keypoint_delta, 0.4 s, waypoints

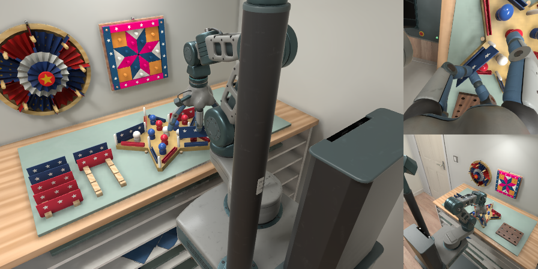R -16 515 843, -1 100 4, -10 -4 99, 0, tips 0 -8 156, 98 0 155, 0 6 157, -97 0 156. Base. Camera 630, -1 55 84, 100 1 0

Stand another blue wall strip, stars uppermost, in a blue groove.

R502522508498501498498501498t500521485i500500500m500467473r499500501 B500500500
